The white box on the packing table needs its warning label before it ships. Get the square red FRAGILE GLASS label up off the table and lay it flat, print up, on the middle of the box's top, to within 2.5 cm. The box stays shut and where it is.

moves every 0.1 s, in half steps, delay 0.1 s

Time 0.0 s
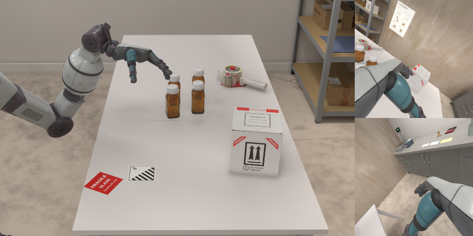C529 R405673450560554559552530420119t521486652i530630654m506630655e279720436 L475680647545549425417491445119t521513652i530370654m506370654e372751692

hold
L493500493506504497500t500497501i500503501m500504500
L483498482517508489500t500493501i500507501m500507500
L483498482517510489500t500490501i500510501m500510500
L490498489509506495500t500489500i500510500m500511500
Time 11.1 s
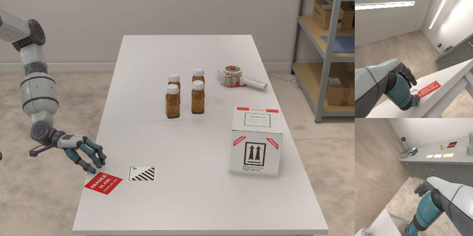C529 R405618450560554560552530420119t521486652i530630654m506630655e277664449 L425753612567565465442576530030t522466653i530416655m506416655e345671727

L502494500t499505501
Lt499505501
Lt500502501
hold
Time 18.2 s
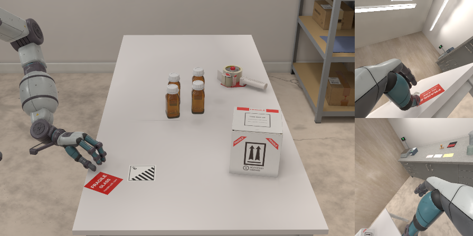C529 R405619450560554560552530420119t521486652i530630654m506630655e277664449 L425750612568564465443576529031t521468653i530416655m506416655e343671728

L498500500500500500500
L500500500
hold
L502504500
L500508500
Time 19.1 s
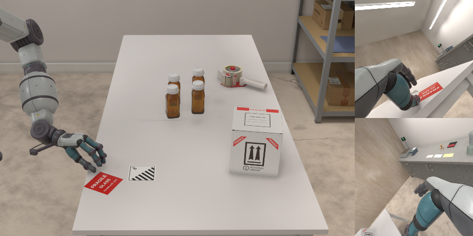C529 R405618450560554560552530420119t521486652i530630654m506630655e277664449 L425752612568565465442576530031t521468653i530416655m506416655e343671727

L502510500
L500510502
L500498500
Lt499504501
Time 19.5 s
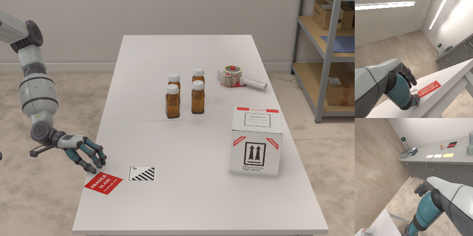C529 R405618450560554560552530420119t521486652i530630654m506630655e277664449 L425753612568565466442576530028t522464652i530416655m506416655e342673727

Lt499505501
Lt500502501
hold
Lt500502500
L504502499t500503500
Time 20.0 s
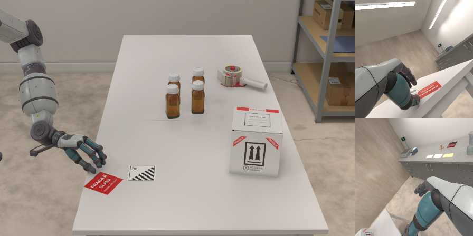C529 R405618450560554560552530420119t521486652i530630654m506630655e277664449 L425753612568565466442576530030t522467653i530416655m506416655e342672727

L508504497
L511504494
L513502494
L515502494t499504501
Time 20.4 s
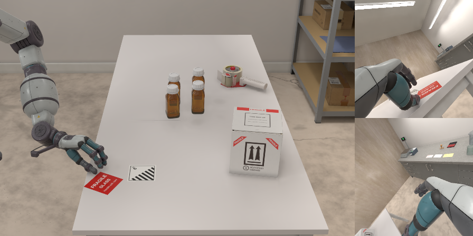C529 R405618450560554560552530420119t521486652i530630654m506630655e277664449 L426753611568565466442576530029t522466653i530416655m506416655e343673727

L515502494t499505501
L513504494
hold
hold
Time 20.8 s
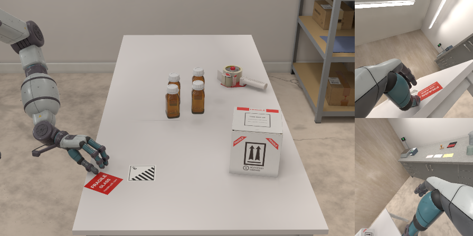C529 R404618450560554560552530420119t521486652i530630654m506630655e277664449 L428752610567566466441575530032t521468653i530416655m506416655e344673726

hold
L512506496500500498500
L513506494
L512506496497500492500
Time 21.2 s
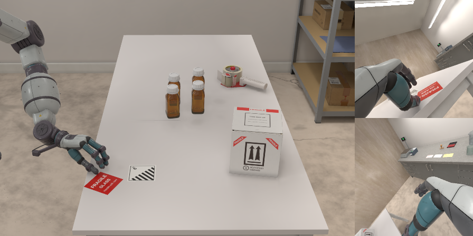C529 R404618450560554560552530420119t521486652i530630654m506630655e277664449 L428752610566566466441575530033t521469653i530416655m506416655e344673726

L508508499494500485500t500501501
L504508499491498481500t501499500
L504508499489498481500t500499500
L504506499489500479500
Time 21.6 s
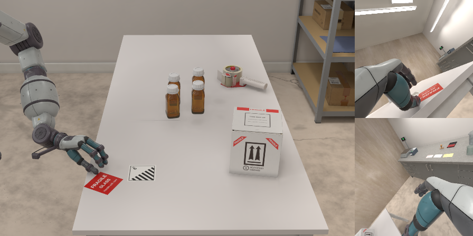C529 R404618450560554560552530420119t521486652i530630654m506630655e277664449 L427752611571560464447580527034t521470654i530416655m506416655e343675725

L504506499491500479500t500499500
L502508500t500498500
L498508502t500497500
L498506502500500500500
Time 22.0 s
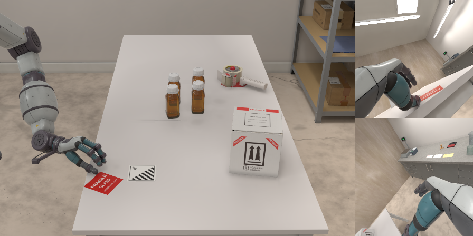C529 R404618450560554560552530420119t521486652i530630654m506630655e277664449 L426752611576552461454586524032t522468653i530416655m506416655e341678723

L498504500503500508500
L504500497509500519500
L510500497514500526500
L511500494511500521500t499503500
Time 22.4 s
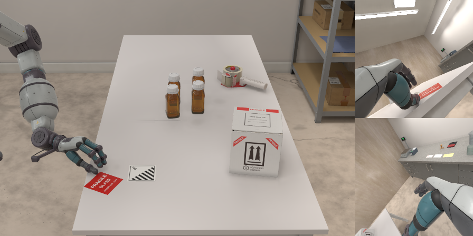C529 R405618450560554560552530420119t521486652i530630654m506630655e277664449 L426753611572560464447580527028t522465653i530416655m506416655e341676725

L509502495t499504500
L511502494
L513504494t500504501
L517504493t500504501
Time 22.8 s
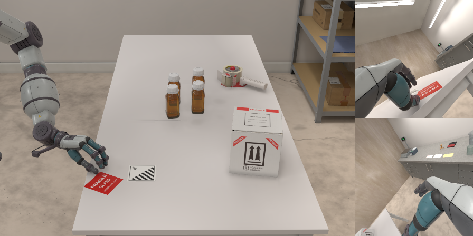C529 R404618450560554560552530420119t521486652i530630654m506630655e277664449 L427753611567566466441575530031t521467653i530416655m506416655e342674726

L519506491
L515506494497500490500
L512508496491500483500
L508510499489500479500t501499501
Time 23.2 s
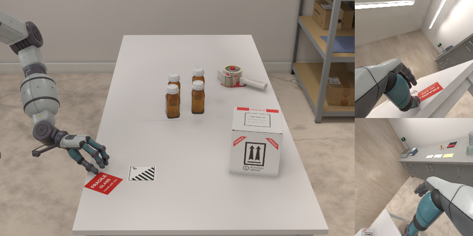C529 R404618450560554560552530420119t521486652i530630654m506630655e277664449 L428752610567566466442576530034t520471653i530416655m506416655e343674726

L508508499489500479500
L508508499489500477500t502498501
L508506497489500477500
L510506497493500483500t502497500
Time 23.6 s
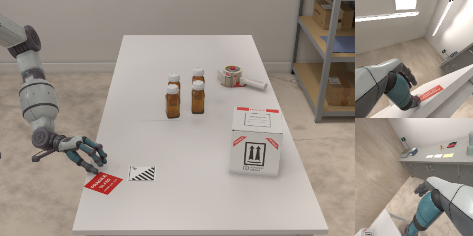C529 R404618450560554560552530420119t521486652i530630654m506630655e277664449 L426752611575554462452584524033t521470654i530416655m506416655e341677724

hold
L513506494497500494500t501496499
Lt501496499
Lt501496499
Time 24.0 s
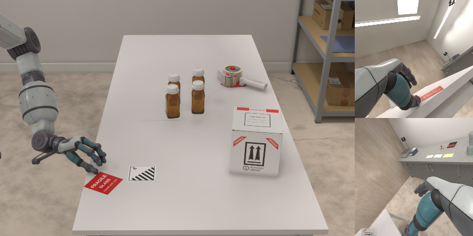C529 R404618450560554560552530420119t521486652i530630654m506630655e277664449 L426752611577551461455586523033t521470654i530416655m506416655e340679723

L513502494t501496499
L513498494
L513494494t501495499
L511494494
L509494495t501492499
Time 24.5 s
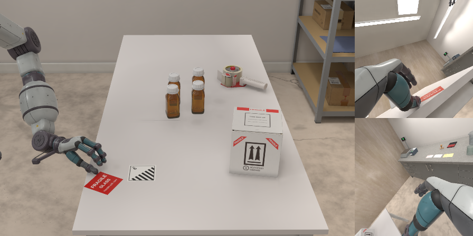C529 R404618450560554560552530420119t521486652i530630654m506630655e277664449 L426751611577551461455586523035t521472654i530416655m506416655e340678723

L509492495t501490499
L511492494t501489499
L511492494t501488498
L511494494t502487498
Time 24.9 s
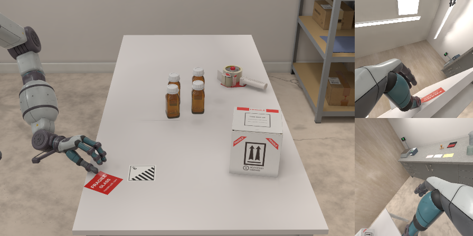C529 R404618450560554560552530420119t521486652i530630654m506630655e277664449 L426750611577550461455586523036t521472654i530416655m506416655e340678724

L512494496
L510496497t502493499
L508496497t501498500
Lt500501501
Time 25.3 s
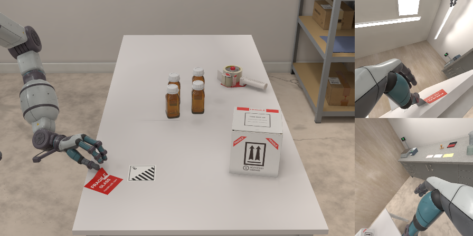C529 R405618450560554560552530420119t521486652i530630654m506630655e277664449 L428749611577550461456587523023t522460652i530416655m506416655e341678724

L502498498t500504501
Lt500505501
Lt500507501
Lt500502501i500502500m500502500
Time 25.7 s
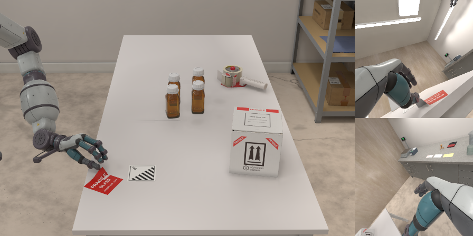C529 R405618450560554560552530420119t521486652i530630654m506630655e277664449 L428748610578549460457587522024t522461652i530416655m506416655e341678724

L508504497t500499501i500505500m500505500
L515506492500500502500i500505500m500506500
L521508489505500509500t500500501i500506500m500506500
L523508489511500521500t500504501i500502500m500501500
